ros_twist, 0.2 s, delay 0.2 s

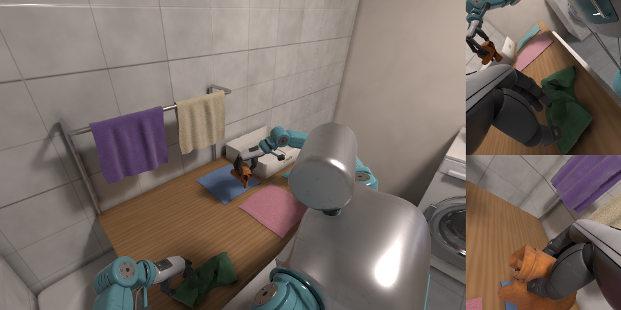R 540 -181 182, 19 21 -96, 66 70 28, 17, tips 12 25 125, 21 54 126, 4 58 126. L 403 274 98, 0 -14 -99, 1 99 -14, 37, tips 15 -21 125, 21 -73 126, 4 -72 125. Base. Camera 30 456 762, 57 -64 -51, -75 -66 -1

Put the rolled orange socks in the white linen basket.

right_twist: {linear: {x: 0.062, y: -0.154, z: 0.015}, angular: {x: -0.03, y: 0.00, z: -0.48}}
right_gripper: {position: 0.002}
right_thumb: {thumb_x: 0.000, thumb_y: 0.000, thumb_z: 0.000}
right_index: {index_x: 0.000, index_y: 0.000, index_z: 0.000}
right_middle: {middle_x: 0.000, middle_y: 0.000, middle_z: 0.000}
left_twist: {linear: {x: 0.000, y: 0.000, z: 0.000}, angular: {x: 0.00, y: 0.00, z: 0.00}}
left_gripper: {position: 0.037}
left_thumb: {thumb_x: 0.000, thumb_y: 0.000, thumb_z: 0.000}
left_index: {index_x: 0.000, index_y: 0.000, index_z: 0.000}
left_middle: {middle_x: 0.000, middle_y: 0.000, middle_z: 0.000}
cmd_vel: {linear: {x: 0.000, y: 0.000}, angular: {z: 0.00}}
